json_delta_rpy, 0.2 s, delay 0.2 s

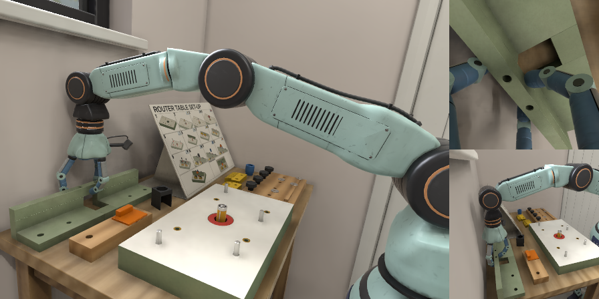R 664 -18 22, 0 1 -100, -42 91 1, 49, tips 0 -42 148, 7 5 141, -40 23 147. Base. Camera 166 481 312, 29 -93 -23, -94 -32 10

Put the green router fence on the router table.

{"arm": {"grip": 0.11, "thumb": {"thumb_x": 0.0, "thumb_y": 9.0, "thumb_z": -3.7}, "middle": {"middle_x": 10.6, "middle_y": -4.1, "middle_z": -3.2}}}
